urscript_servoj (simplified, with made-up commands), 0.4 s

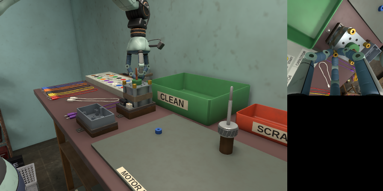R joints -24 46 65 -8 75 -160, 530 214 125, -16 -16 -97, -98 -10 18, 12, tips 0 -14 147, 14 7 147, -11 6 146. Torso joints 288. Base. Camera 93 -427 300, 55 77 -31, 80 -59 -5
servoj([-0.4152, 0.7999, 1.1335, -0.1391, 1.3119, -2.7925])
rq_move(234)
set_thumb([0.000, -0.014, 0.147])
set_index([0.014, 0.007, 0.147])
set_middle([-0.011, 0.006, 0.146])
set_torso([0.288])
set_base([0.000, 0.000, 0.0000])

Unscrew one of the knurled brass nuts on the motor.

servoj([-0.4191, 0.8451, 1.0549, -0.1512, 1.3975, -1.8523])
rq_move(207)
set_thumb([0.000, -0.021, 0.147])
set_index([0.019, 0.011, 0.146])
set_middle([-0.018, 0.011, 0.146])
